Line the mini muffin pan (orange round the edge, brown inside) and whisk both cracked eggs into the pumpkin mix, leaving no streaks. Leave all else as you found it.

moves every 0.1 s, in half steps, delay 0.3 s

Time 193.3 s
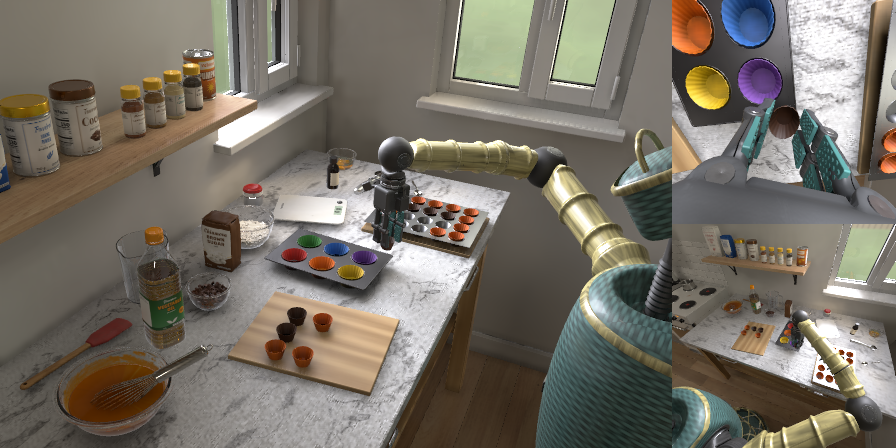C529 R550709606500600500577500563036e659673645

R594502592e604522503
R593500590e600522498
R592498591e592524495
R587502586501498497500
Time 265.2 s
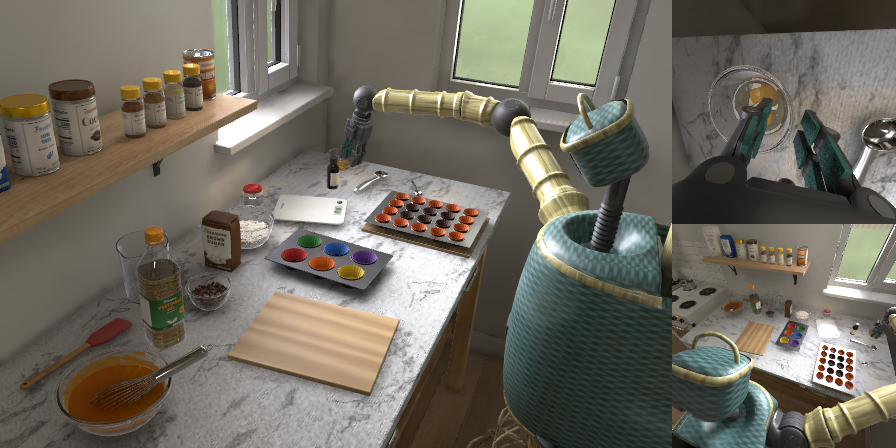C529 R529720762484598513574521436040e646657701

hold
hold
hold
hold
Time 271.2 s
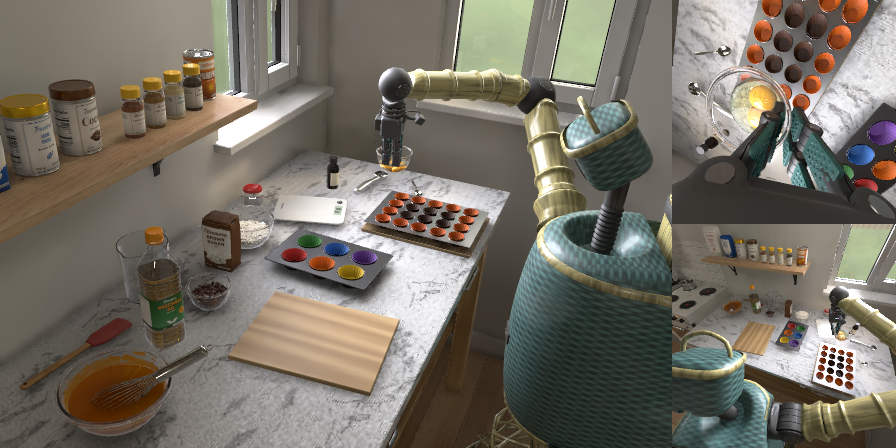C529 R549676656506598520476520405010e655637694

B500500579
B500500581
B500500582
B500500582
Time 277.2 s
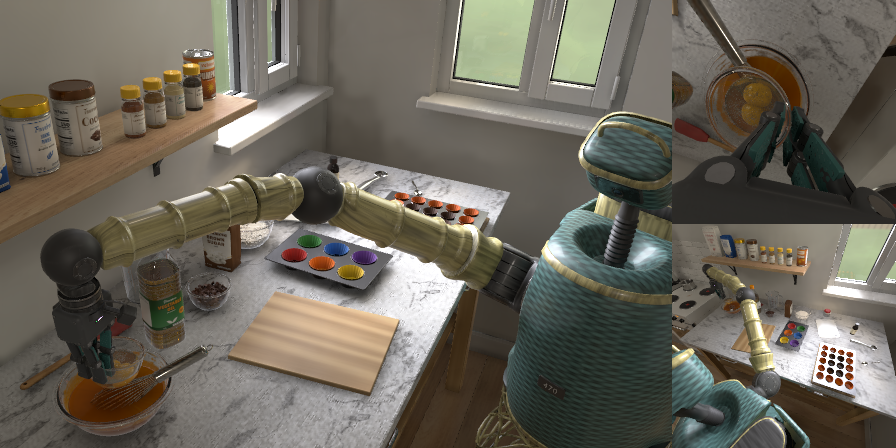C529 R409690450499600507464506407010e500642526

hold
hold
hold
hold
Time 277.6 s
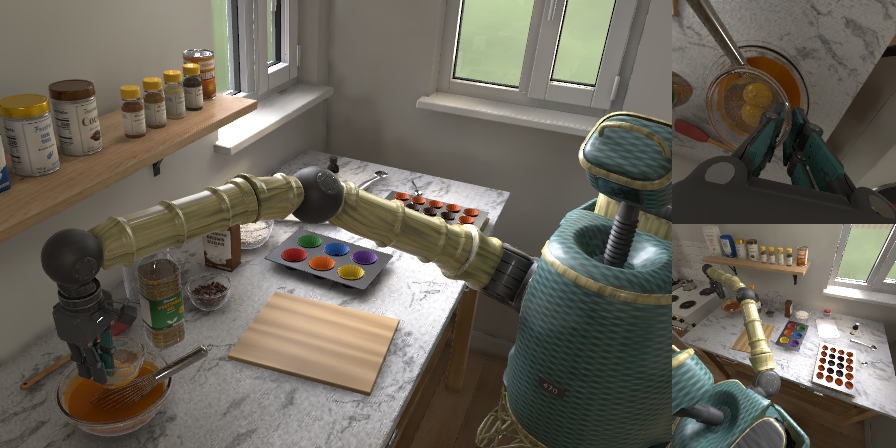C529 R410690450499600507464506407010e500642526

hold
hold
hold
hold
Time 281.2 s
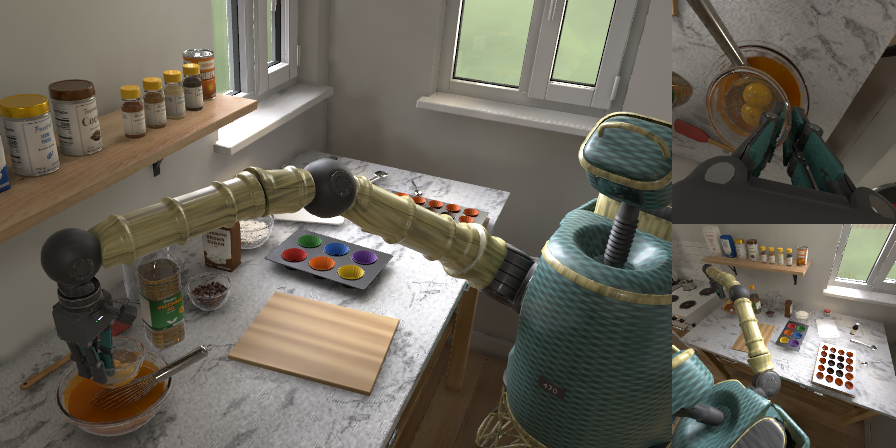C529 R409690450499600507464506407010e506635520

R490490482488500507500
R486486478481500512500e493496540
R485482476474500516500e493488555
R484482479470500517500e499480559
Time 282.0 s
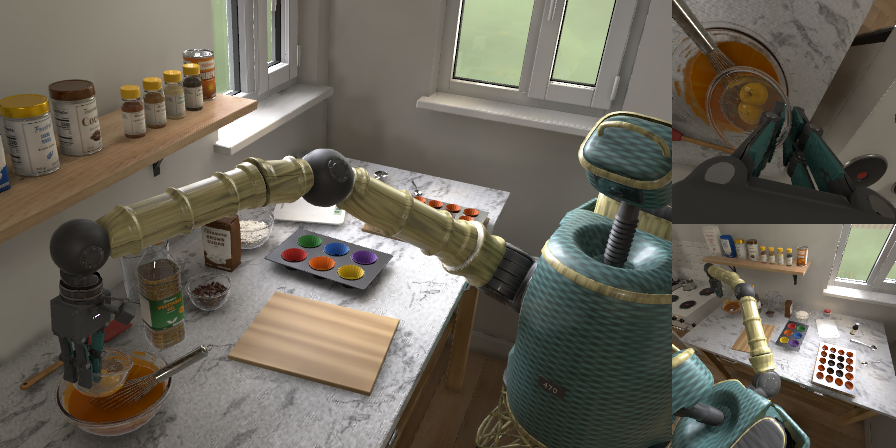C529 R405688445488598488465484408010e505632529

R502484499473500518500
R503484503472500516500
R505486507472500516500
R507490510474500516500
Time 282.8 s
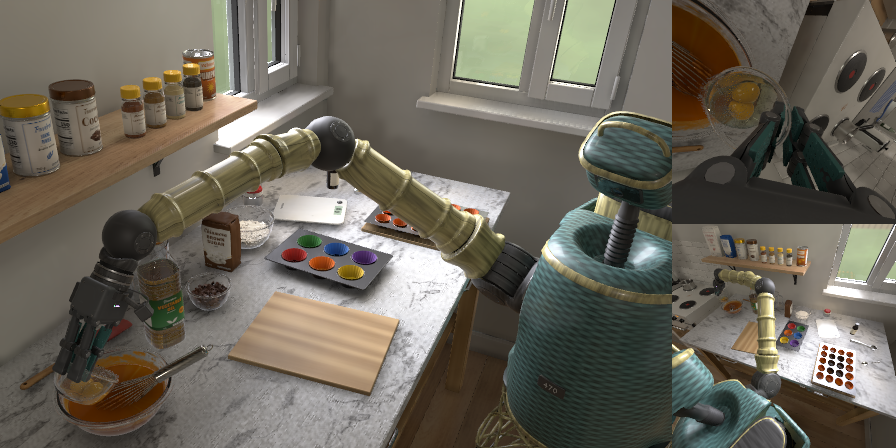C529 R404683443464579450475440424010e507627560

R515494520474498516500
R515494520473498518500
R516494521473500518500
R516494521474500516500
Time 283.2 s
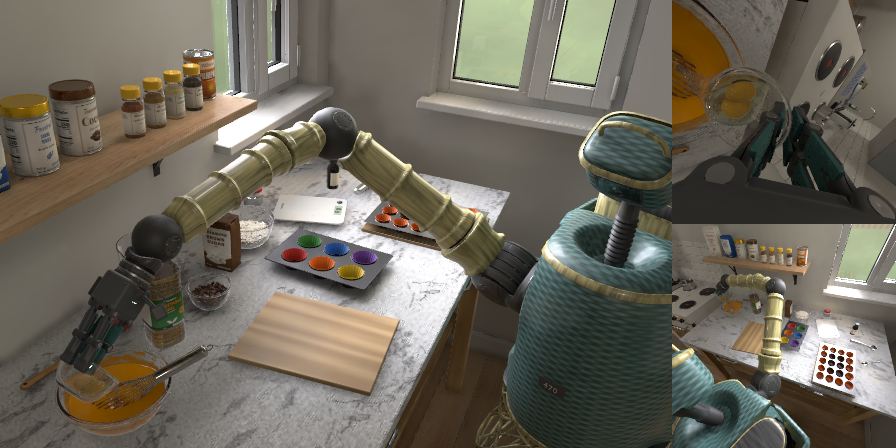C529 R407681446454562436484423438010e509627575

R517494519474500516500
R516496521475500517500
R516498521475500517500e513494520
R518496521473500518500e502514530
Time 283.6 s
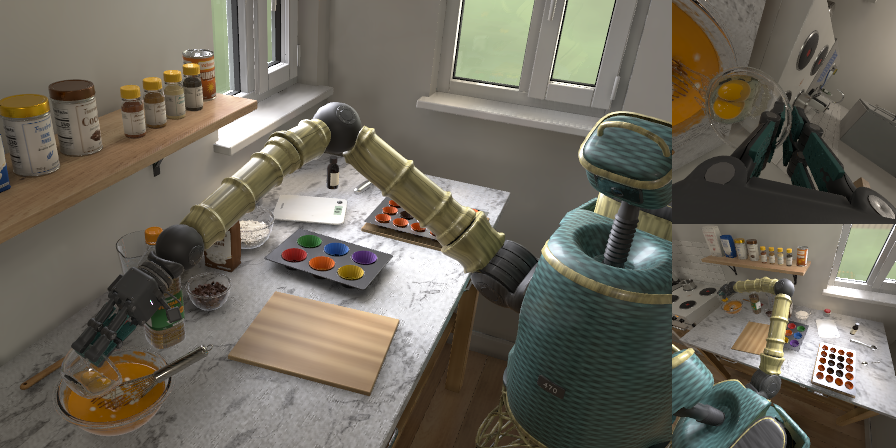C529 R409680451448541425495411455010e511628586

R515500524473500518500e495526535
R515502524473500518500e489536535
R515502520474500516500e485542535
R512502517480500513500e486538528
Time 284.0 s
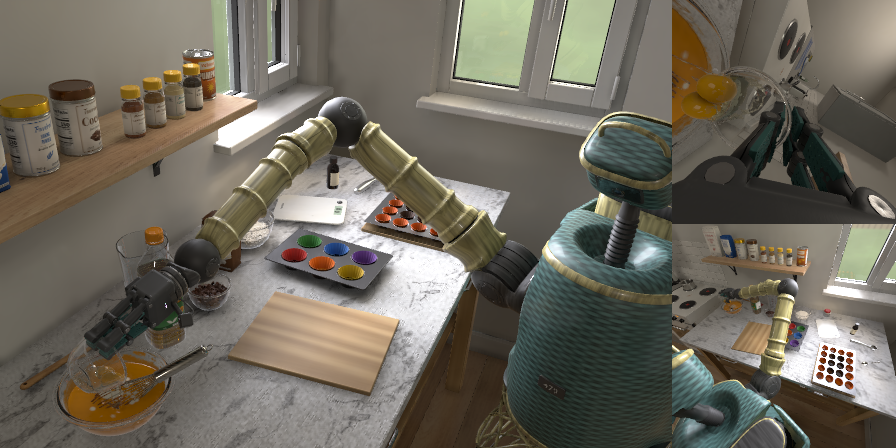C529 R413680456444518419507404474010e514626591

R509502511486500508500e491528519
R506500504e495516509
R504498500499498503500e497506503
R504496498499498503500
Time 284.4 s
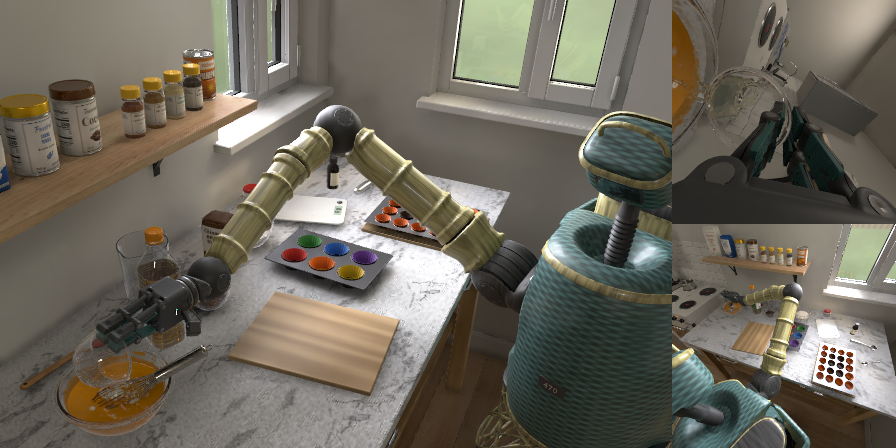C529 R415681460443499418517402490010e512634598

R502498499
hold
hold
hold
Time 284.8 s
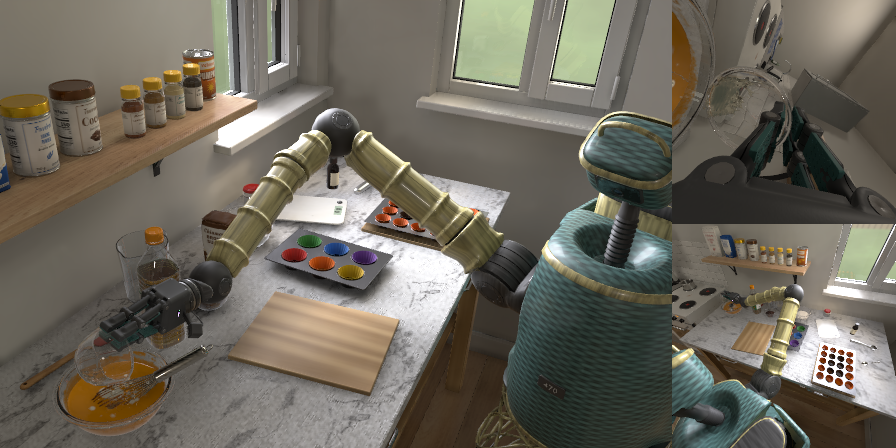C529 R416681461444493418520402495010e511636600

hold
R501498497
R500498496
hold
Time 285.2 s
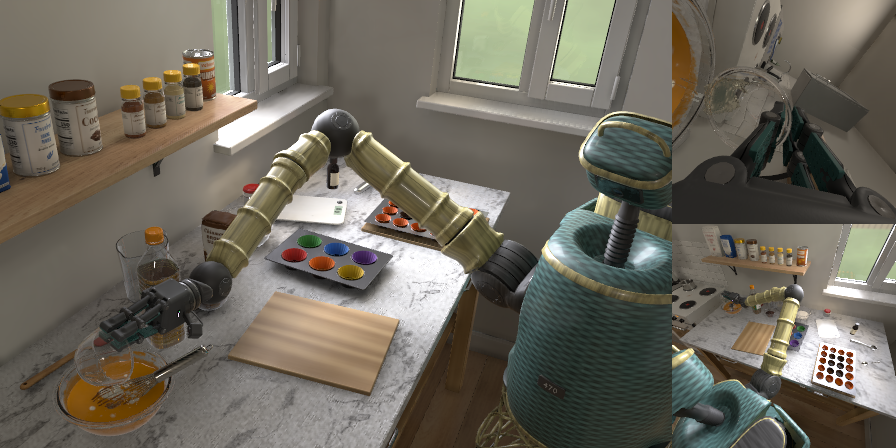C529 R416681461444493418520402495010e511636600

R502498499
hold
hold
hold
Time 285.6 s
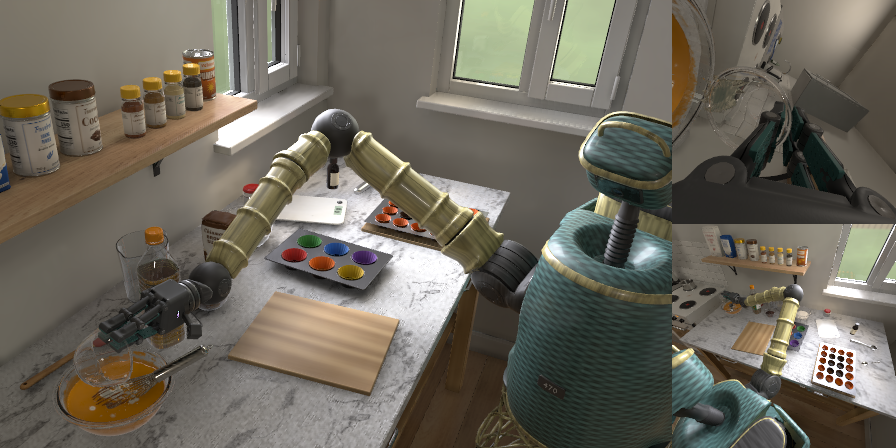C529 R416681461444493418520402495010e511636599

hold
hold
hold
hold
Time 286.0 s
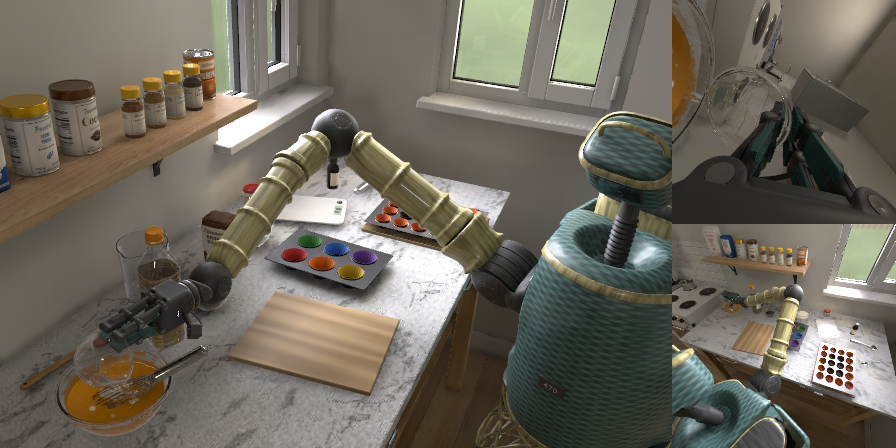C529 R416681461444493418520402495010e511636599

hold
hold
hold
hold
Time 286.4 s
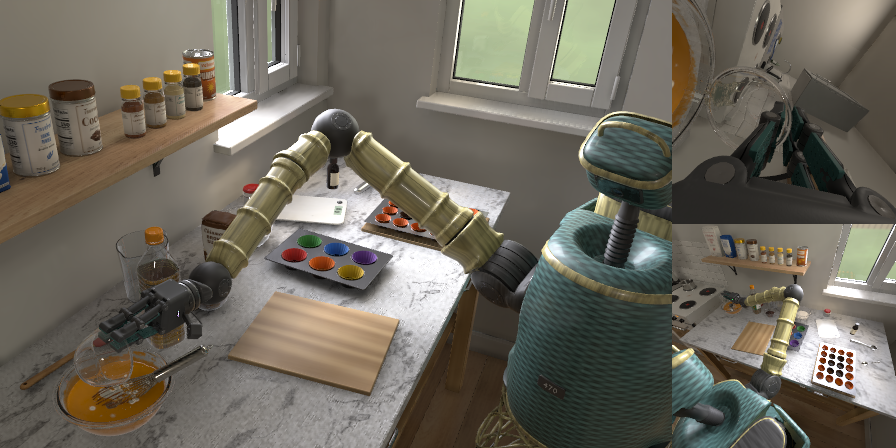C529 R416681461444493418520402495010e511636599

hold
hold
hold
hold
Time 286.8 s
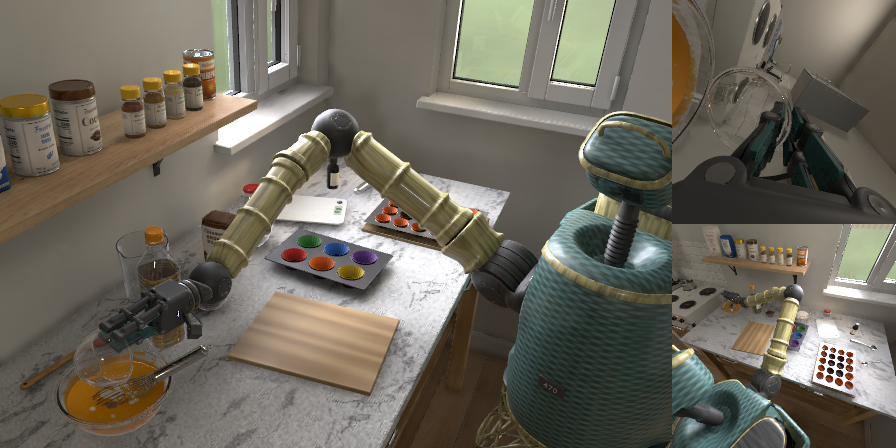C529 R416681461444493418520402495010e511636599

hold
hold
hold
hold
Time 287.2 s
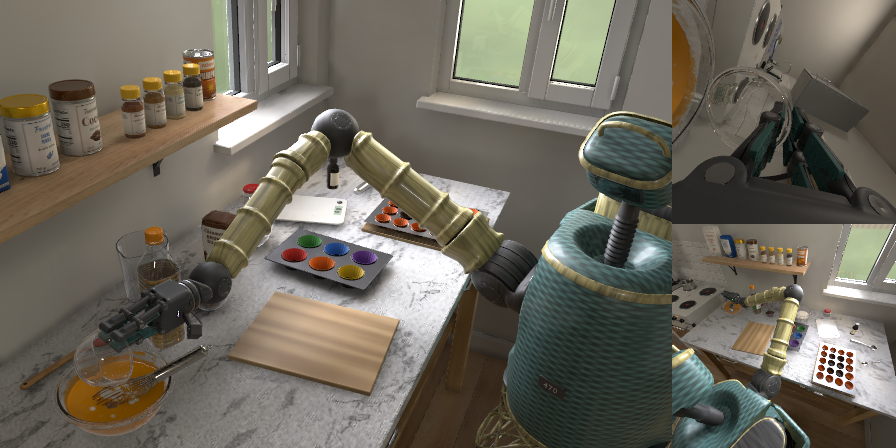C529 R416681461444493418520402495010e511636599

hold
hold
hold
hold
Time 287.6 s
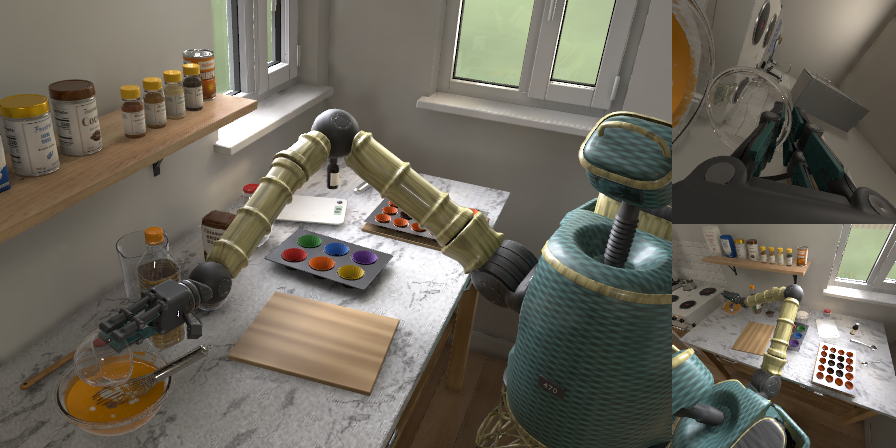C529 R416681461444493418520402495010e511636599

hold
hold
hold
R497498493507500495500
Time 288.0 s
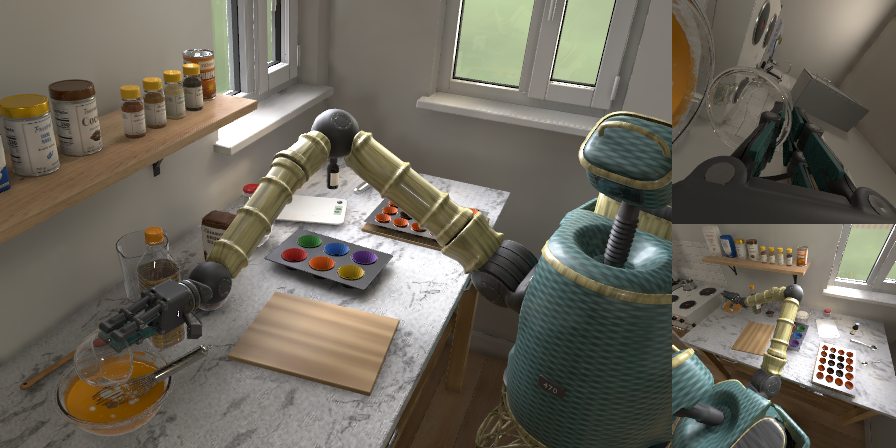C529 R416681461444493418520402495010e511636599

R494498485515500489500
R490496476526502484500
R485496471533502481500
R482496469536500478500
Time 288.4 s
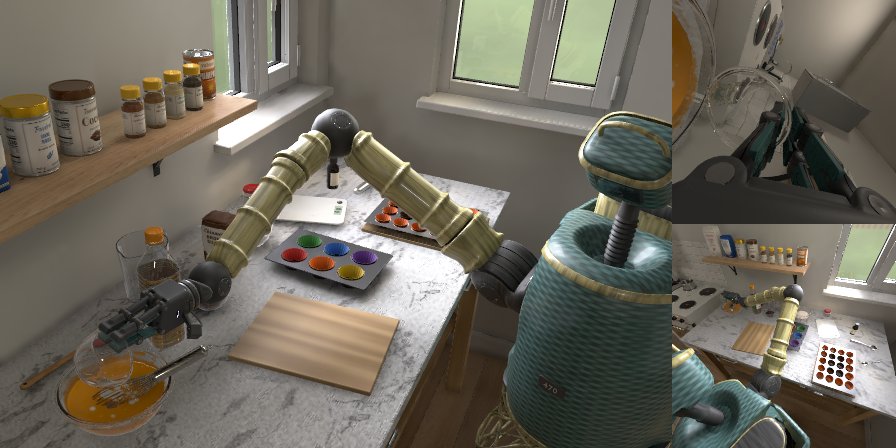C529 R415681461444495417518402493010e511635599

R481498471535500476500
R482498473536502478500
R484498472534502479500
R485494470534500479500
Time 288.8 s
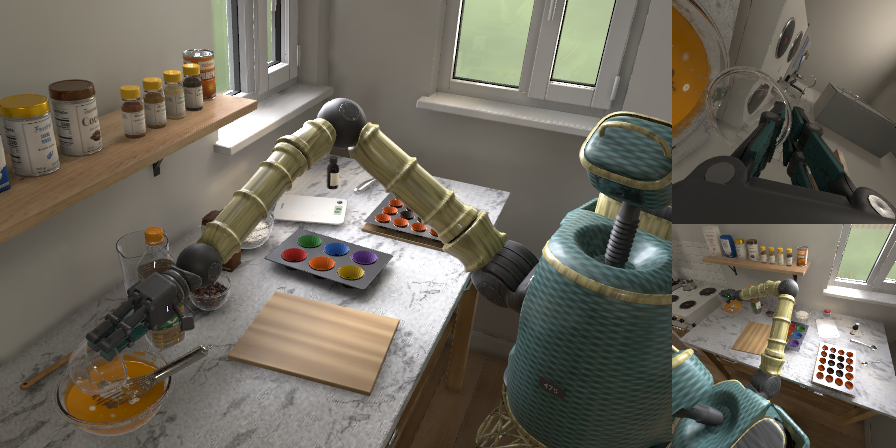C529 R412681455445522420505404471010e513627590

R484496474536500478500
R487496480536500478500
R497492482534498479500
R517488495534494483500
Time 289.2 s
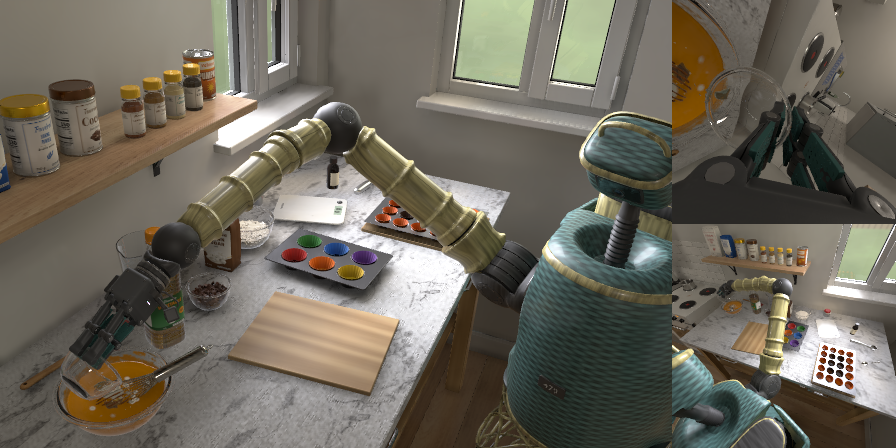C529 R408681448451552430489416446010e510627581

R535484511535486489500
R558478529533478495500e521472498
R578476545532472497500e528470525
R589480555532470497500e530472539
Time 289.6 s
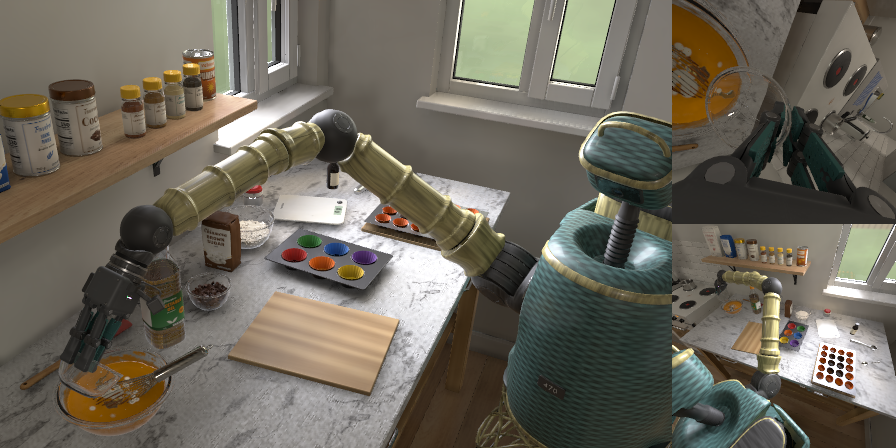C529 R407680445461573444479434428010e508626567

R589486560531472495500e531474541
R579492557531472495500
R574496555532470497500
R575500557532470497500
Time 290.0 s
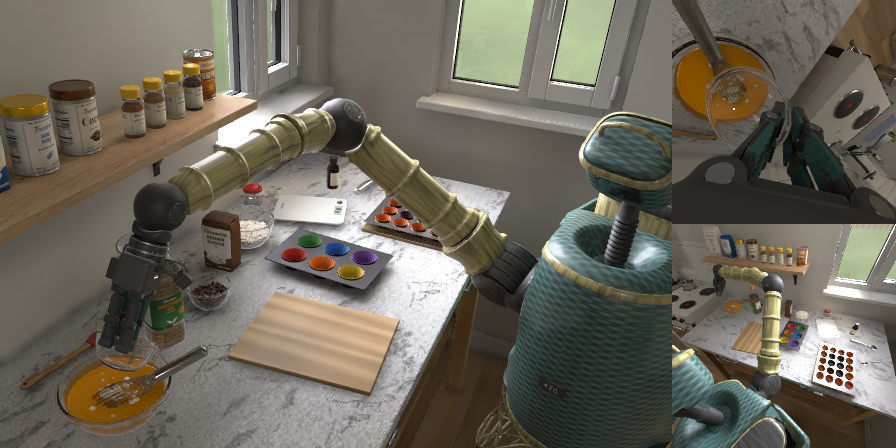C529 R423675454473587460493456410010e514620571

R578502560532470497500
R579502562533470497500
R578504564533470497500
R578504564533470497500
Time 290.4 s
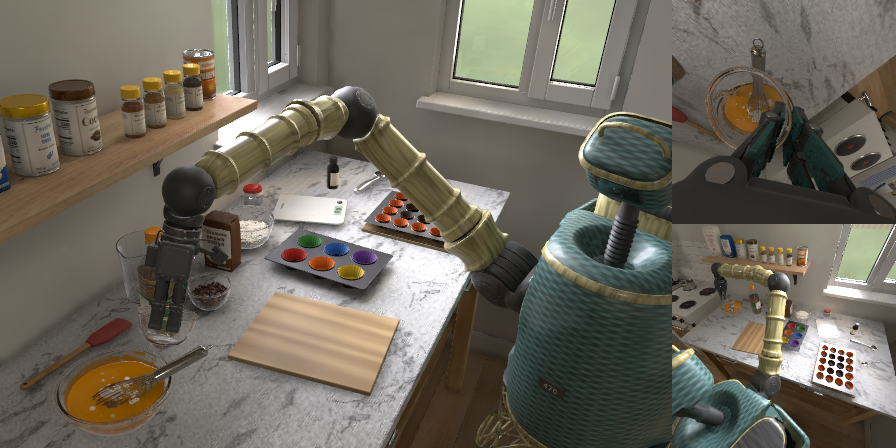C529 R439675467482595476512478403010e519615579

R578504564533470495500e533478527
R577504563531472495500
R573504558530474498500
R557502547525478498500
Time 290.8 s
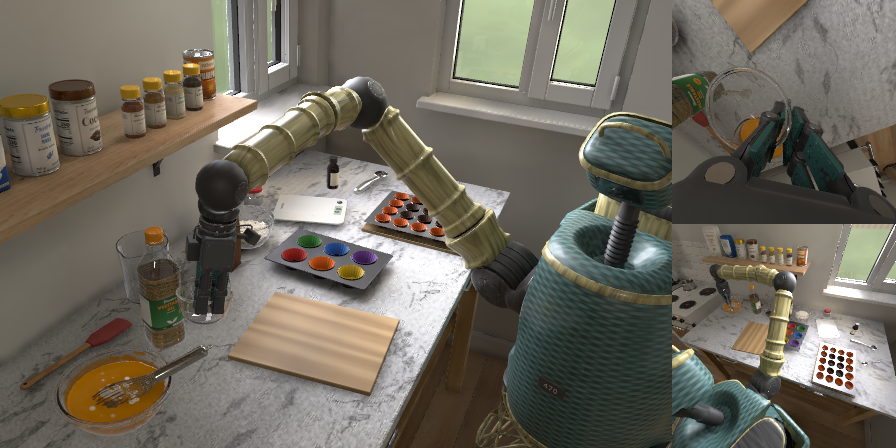C529 R455675480487599496534500406010e525612586

R540502533516484497500
R522504516510492498500
R507502506
hold
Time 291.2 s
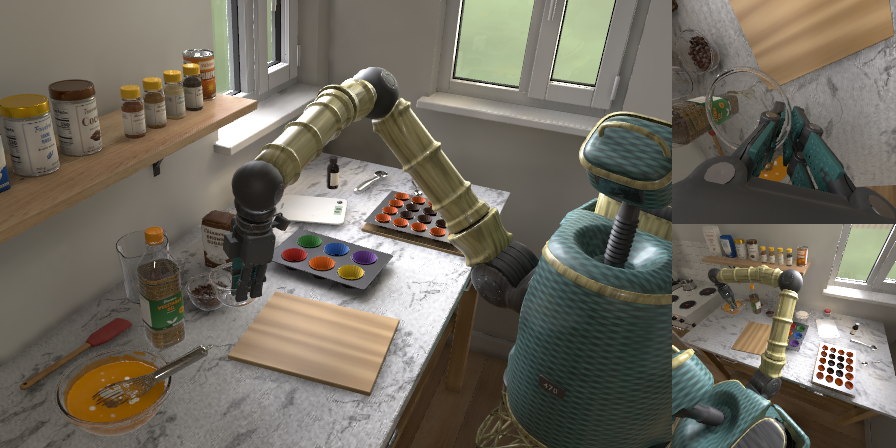C529 R470675493488598514551518416010e532608592

hold
hold
hold
R503500501
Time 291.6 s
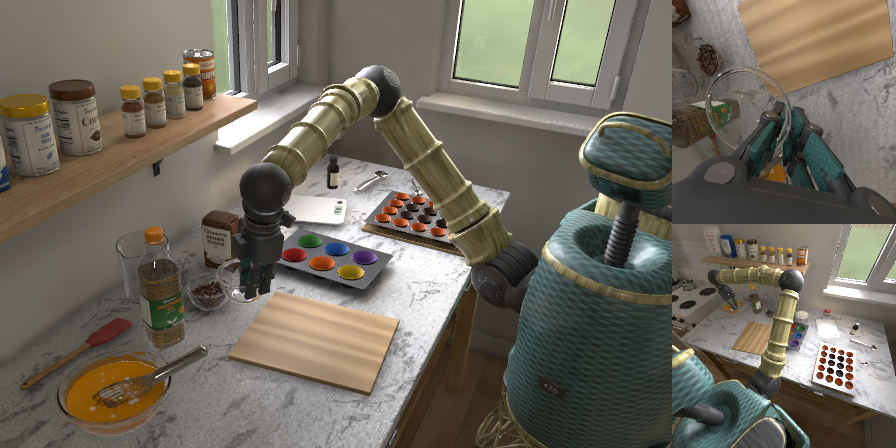C529 R472676495488598517554521419010e533608593

hold
hold
hold
hold
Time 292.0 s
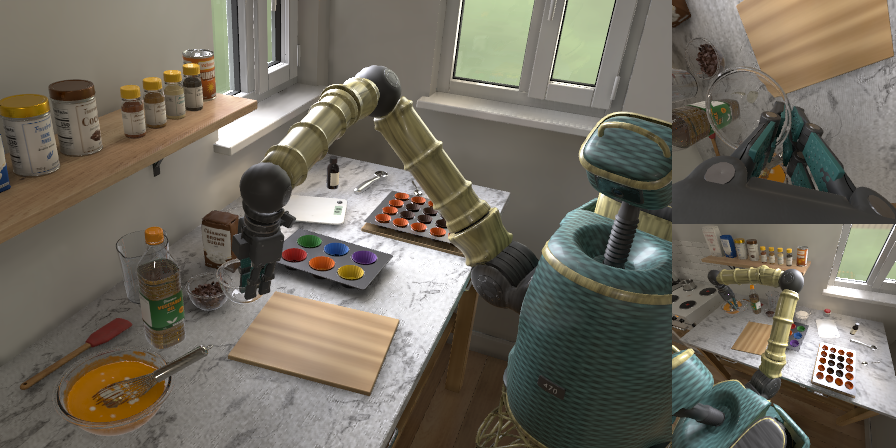C529 R472676495488598517554521419010e533608593

R500498500 B500500497
B500500491
B500500481
B500500472
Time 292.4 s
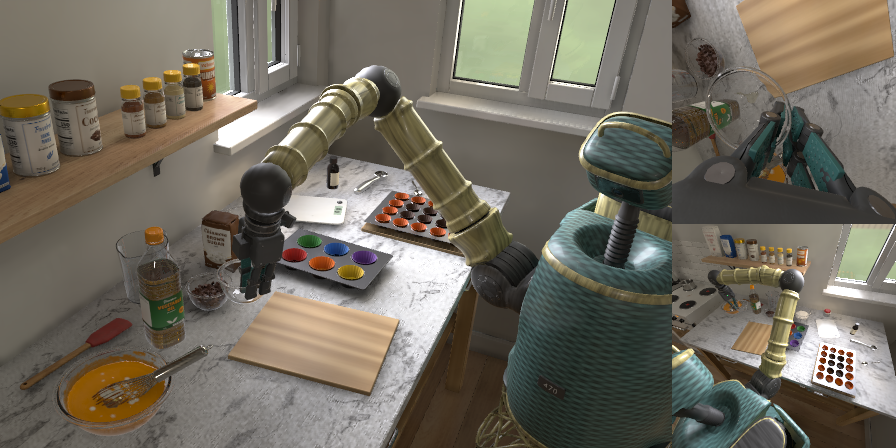C529 R473676495488598517554521419010e533608593

R502498504 B500500463
B500500455
B500500448
B500500442
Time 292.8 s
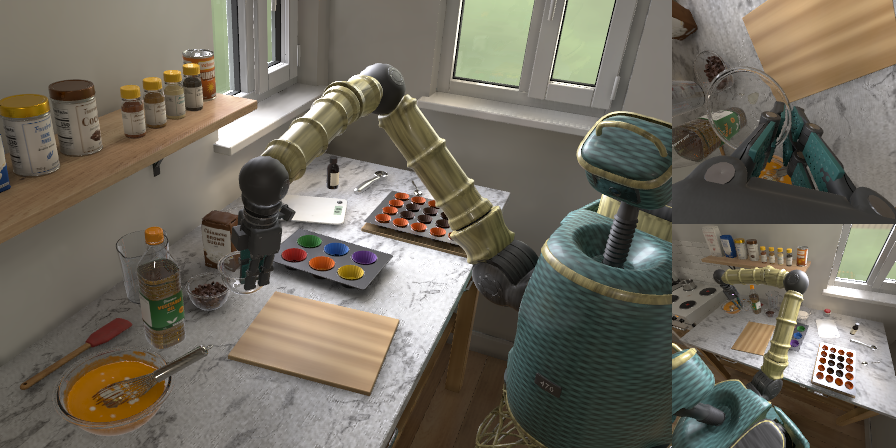C529 R471676505489598518550521416010e536608600

R503498501 B500500435
B500500430
B500500425
B500500422
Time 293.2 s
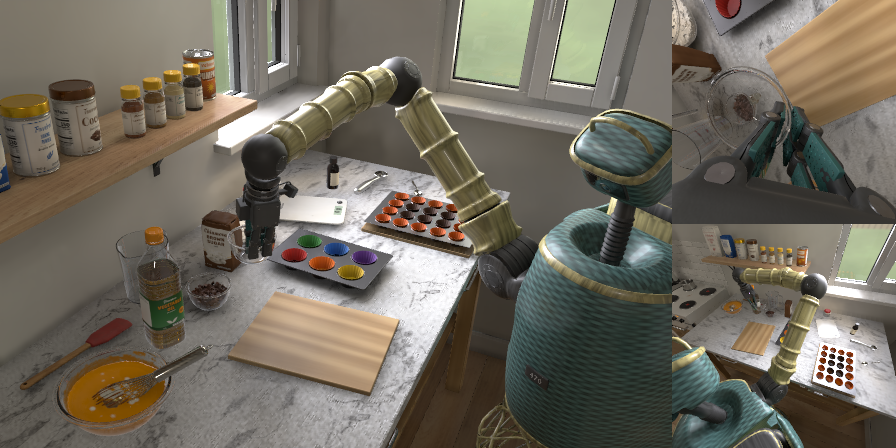C529 R471676535492598519536521409010e550608619

R502496499 B500500420
B500500419
B500500419
B500500419
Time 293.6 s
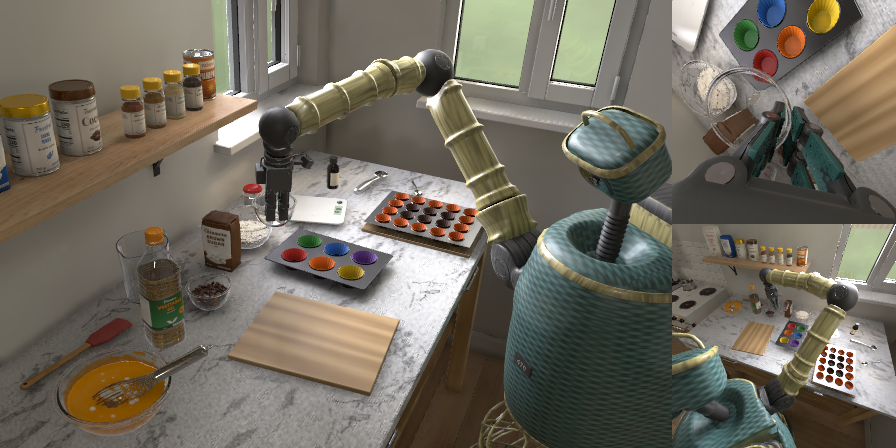C529 R479676578497598520515521403010e574608642

B500500421
B500500424
B500500428
B500500432
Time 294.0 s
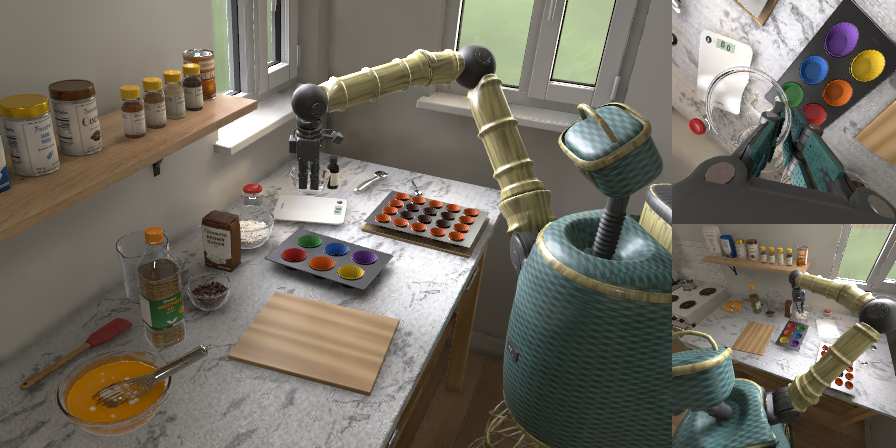C529 R495676617501598521494521402010e606608660

R499498498 B500500438
B500500444
R498498496 B500500451
R498498496 B500500460
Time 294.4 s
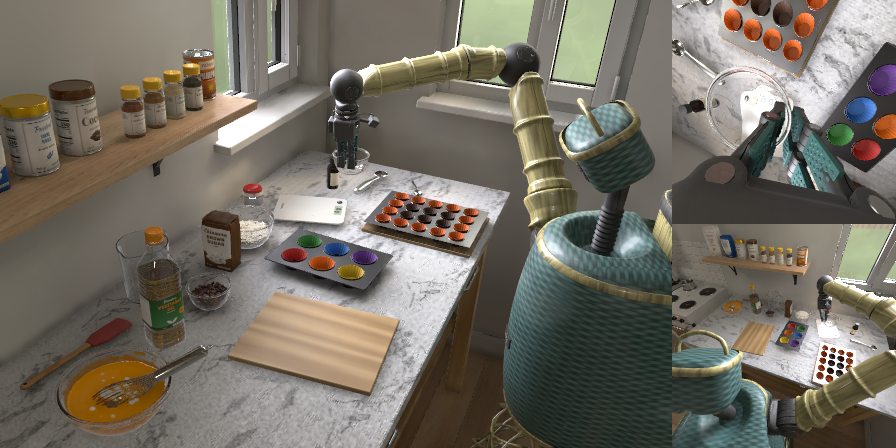C529 R524676656506598520470521407010e638608669

B500500468
B500500476
R498498496 B500500485
R496498495
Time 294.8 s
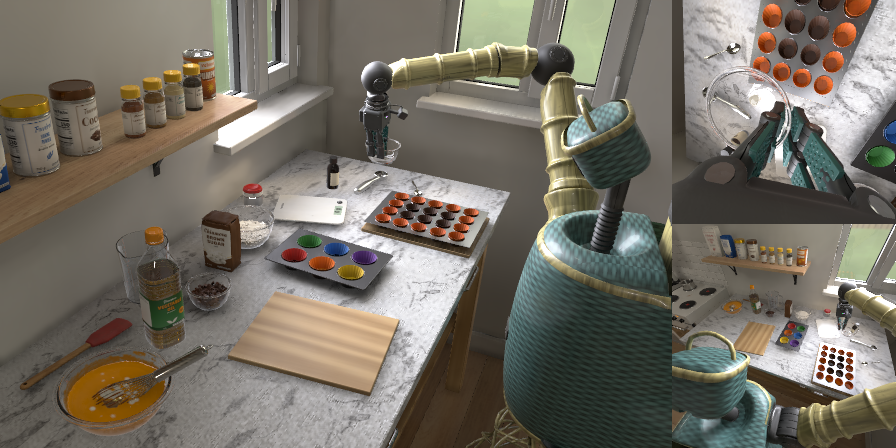C529 R545676675509598519456521413010e660608671

hold
hold
hold
hold
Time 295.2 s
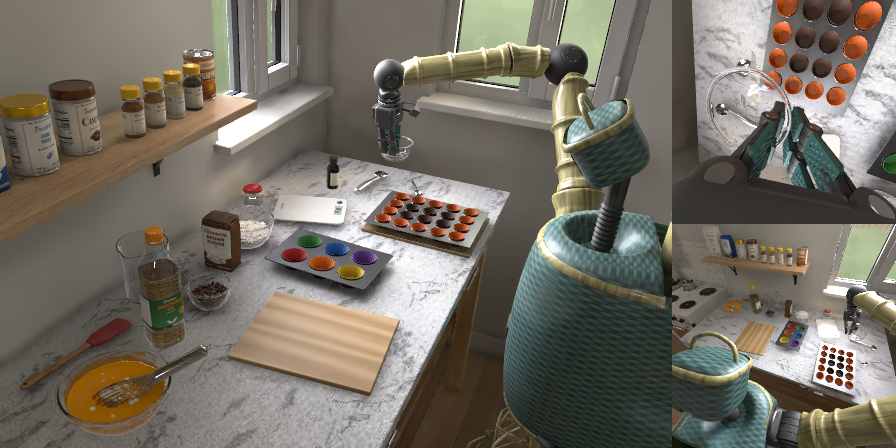C529 R553676681510598518452521415010e667608671

hold
hold
R495502518500492500500
R490506542500482500500
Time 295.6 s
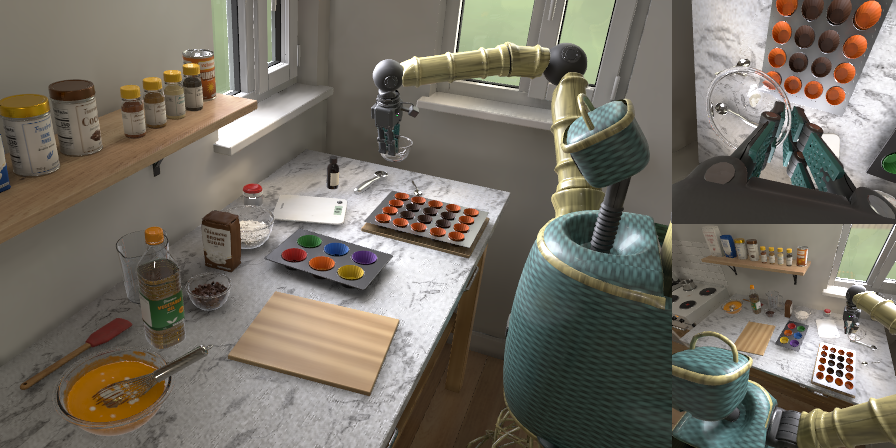C529 R552676680510598518452521415010e667608671

R484514568500472500500
R479518583502464499500
R477516588502460499500
R477516588503460501500
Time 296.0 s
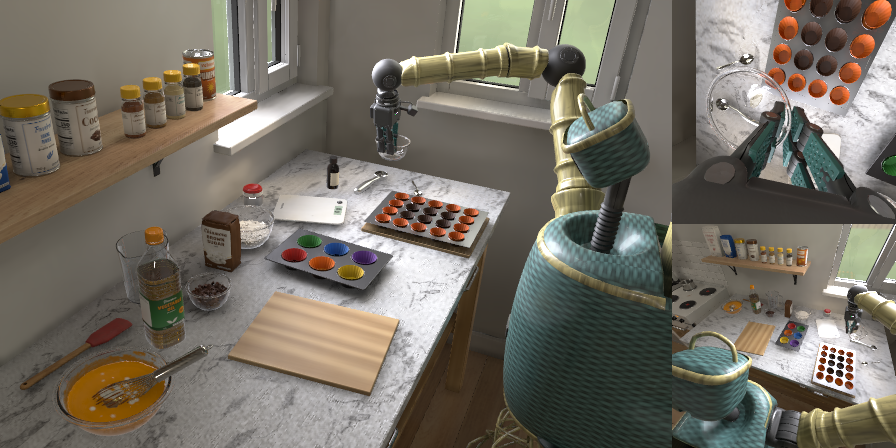C529 R551676683509598519456521413010e666610673

R478516590503460501500
R478516590503460501500
R476518591501460502500
R476518591503458501500
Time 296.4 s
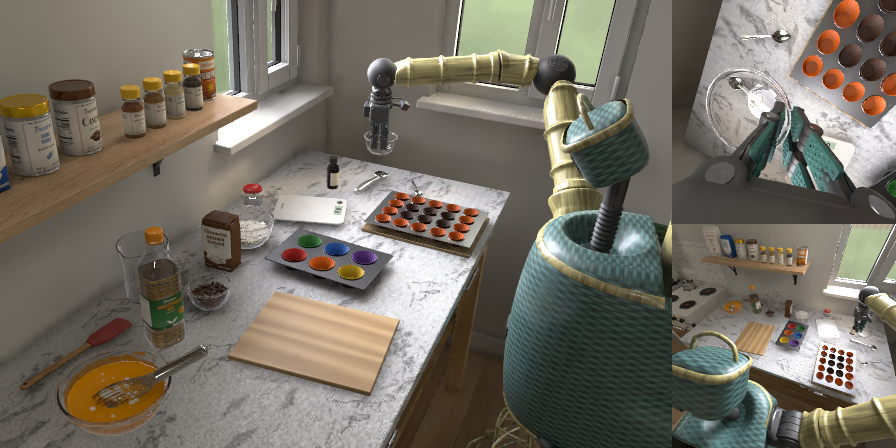C529 R546681703504598520484520403010e664619681

R478516590503458501500
R477516588503460501500
R477518582503460501500
R478522575503460501500
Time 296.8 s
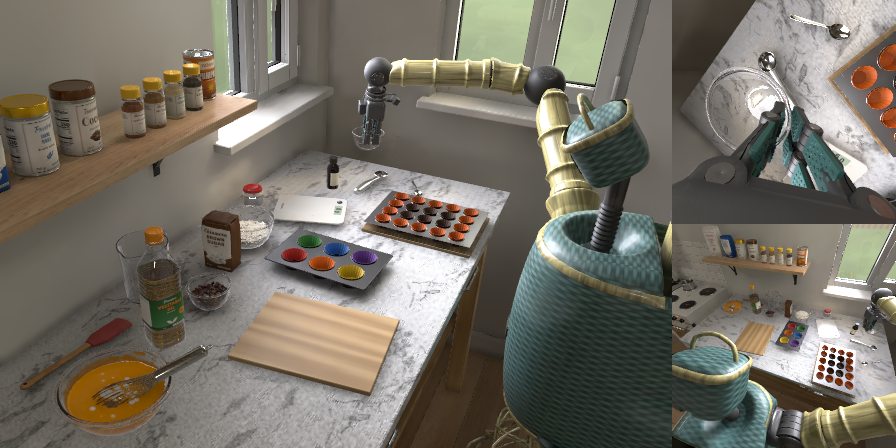C529 R541685724497598520514520403010e661628688

R478526570503462501500
R477532569503462501500
R474548566501462502500
R472564562501462502500
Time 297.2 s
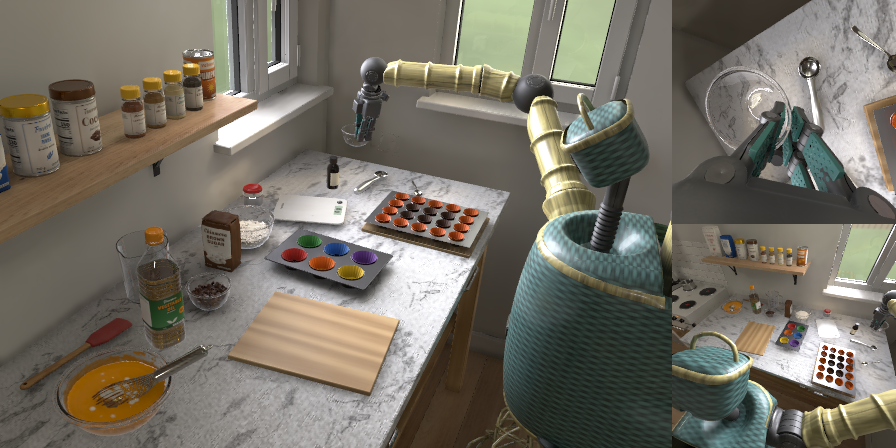C529 R536690742491598518543520412010e656636693

R474574550503466501500
R477576534503472501500
R487564514503482501500
R494552502
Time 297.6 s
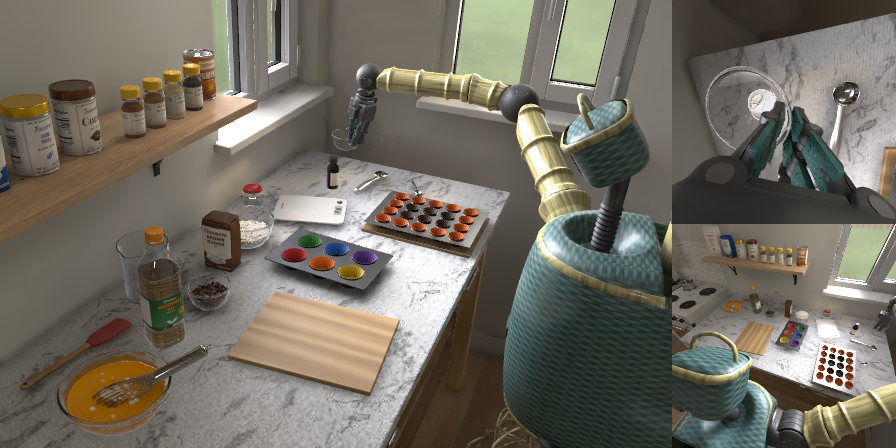C529 R531701757486598514566520427010e648645697

R498536496
R498524496501500502530
R499512498
hold
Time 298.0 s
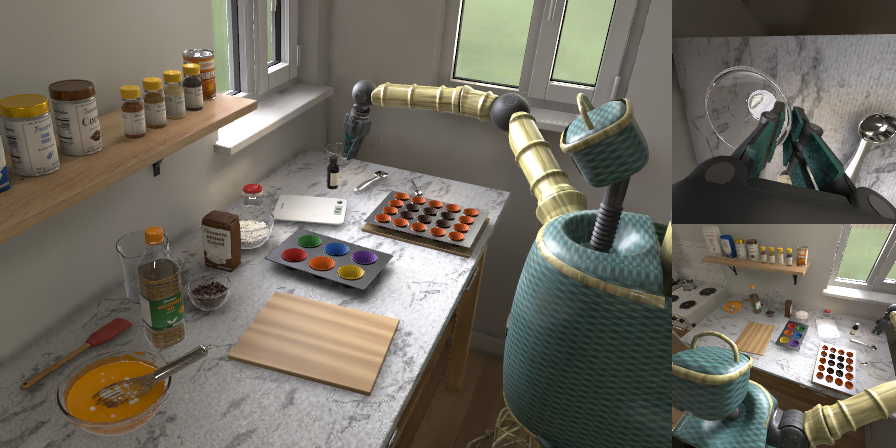C529 R528716762485598513575520438010e644652699

R501498497
hold
hold
hold
